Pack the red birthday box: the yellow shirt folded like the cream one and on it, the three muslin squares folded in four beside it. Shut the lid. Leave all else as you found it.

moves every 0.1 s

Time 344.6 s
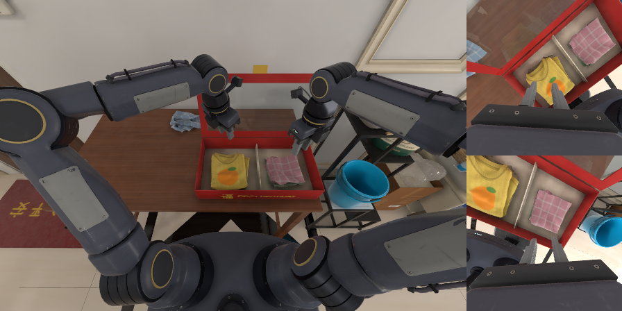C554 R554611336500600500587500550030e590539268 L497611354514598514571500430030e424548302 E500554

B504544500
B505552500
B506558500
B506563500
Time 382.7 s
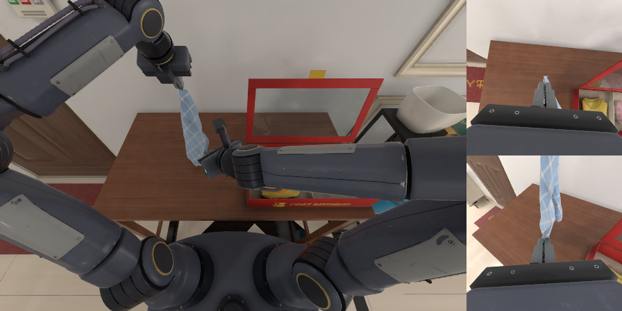C554 R483608331453566559579502561002e574532269 L464575369500588548600499500002e415543283 E500554

R501489484488510492500 L510508505494500500500
R501489485488510492500 L510509505494500500500
R501489487488510493500 L511509505495500500500
R501488489488510493500 L510509504495499500500
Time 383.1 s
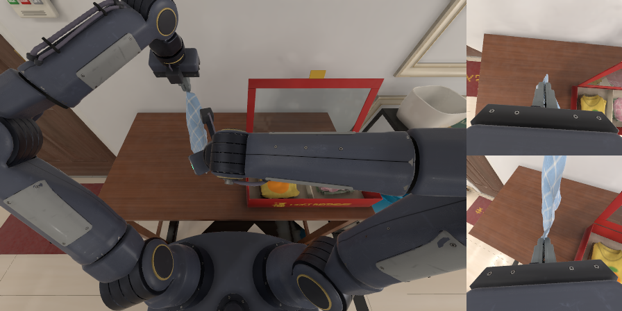C554 R483604325469580552587502548002e572532271 L468580372500592540600499500002e417546293 E500554

R501488491489510493500 L510509503495500500500
R500490493489510493500 L509508503495500500500
R500490493489510495500 L509508503495500500500
R500490495489510497500 L509508503495500500500
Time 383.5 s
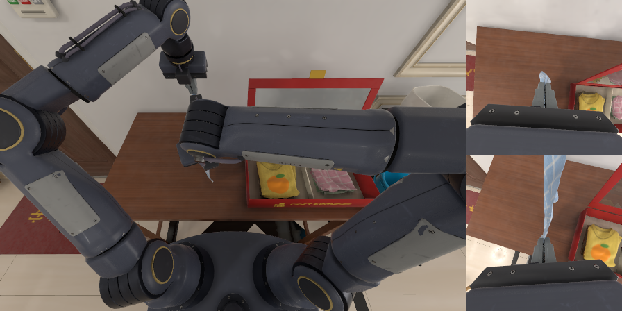C554 R483599322484590540594501535002e566532276 L472584374500595532600499501002e420549300 E500554

R500490496490509498500 L509507502495500500500
R499490496490508498500e488501507 L508506502495500500500
R498491496491508498500 L508506501496500500500
R499492497492508498500 L507506501497500500500
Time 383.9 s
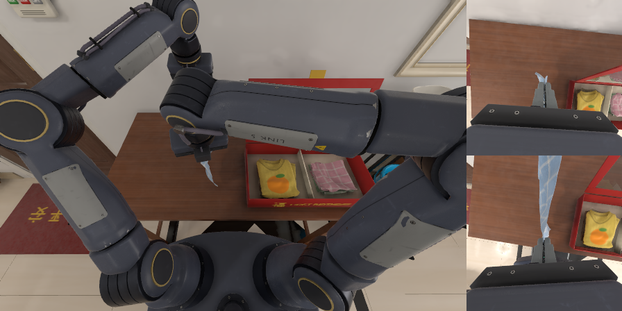C554 R483595320492596528597502523002e562532279 L475587375501597525600499500002e424551305 E500554

R499493497492507498500 L506505501497500500500
R499493498492507499500 L506505501496500500500
R499493498493506499500 L506504501497500500500
R499494498494505499500 L505504501497500500500
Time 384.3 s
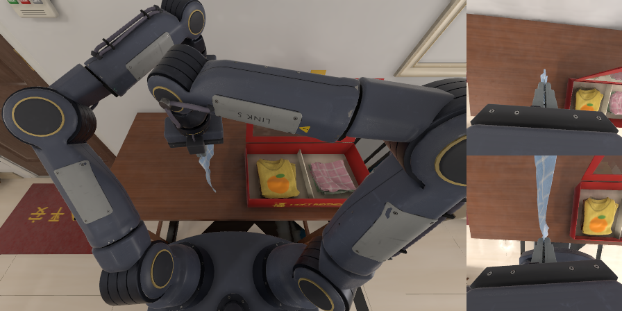C554 R482592319496598518599502513002e558533282 L478589376501598521600499500002e426553309 E500554

R498494498494505499500 L505504500
R498494498495505499500 L505503500498500500500
R499495498495505499500 L504503499498500500500
R499496498495504499500 L504503500498500500500
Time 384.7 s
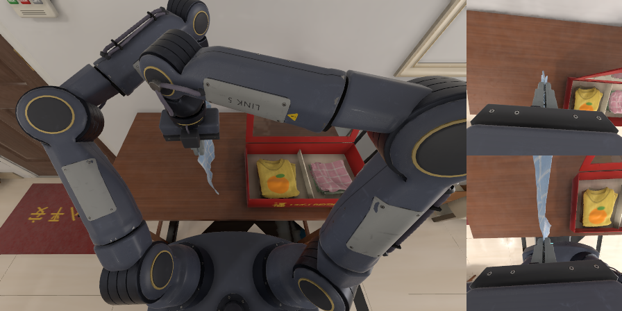C554 R481590319499600509600501505002e555534285 L480591376501599517600499500002e428554311 E500554

R499495499495504499500 L504503500498500500500
R499496499496504499500 L504502500498500500500
hold
hold
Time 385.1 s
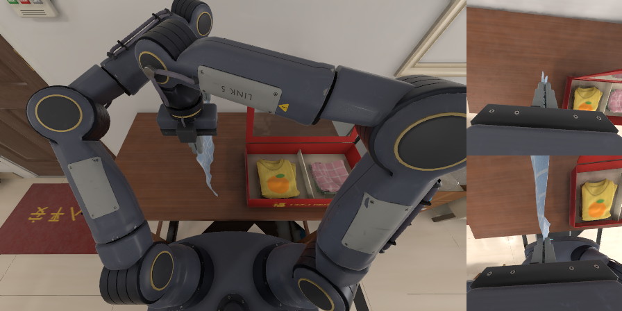C554 R481588319500600504600500500002e553535287 L481592377501599514600499500002e430555312 E500554

R501499499
hold
hold
hold
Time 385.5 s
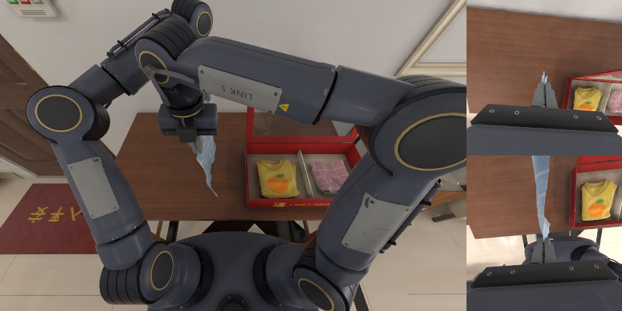C554 R481588319500600504600500500002e553535287 L481592377501599514600499500002e430555313 E500554

L501500499
hold
hold
hold
